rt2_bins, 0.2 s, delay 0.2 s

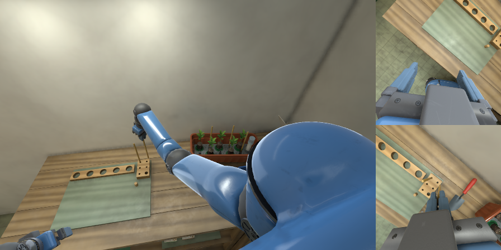R 743 -239 276, 25 7 -97, 31 -95 1, 8. L 469 222 312, 42 0 -91, 0 -100 0, 94. Base. Camera 95 -51 956, 57 -46 -68, -62 -78 0

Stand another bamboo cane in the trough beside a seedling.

0 107 98 137 128 128 106 255 128 128 128 128 128 128 0 128 128 128
